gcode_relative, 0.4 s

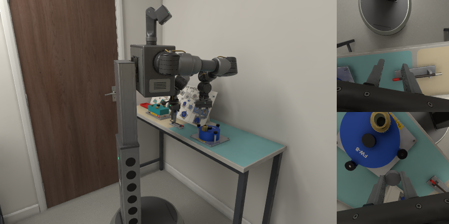R 423 12 135, 0 0 -100, -95 31 0, 31. L 248 129 94, 0 0 -100, 5 100 0, 37. Base. Camera -313 -1297 639, 33 89 -30, 94 -34 1

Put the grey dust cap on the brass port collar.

T1 G91 G1 X-26.1 Y-76.8 Z5.5 A0.0 B0.0 C0.0 S21.4
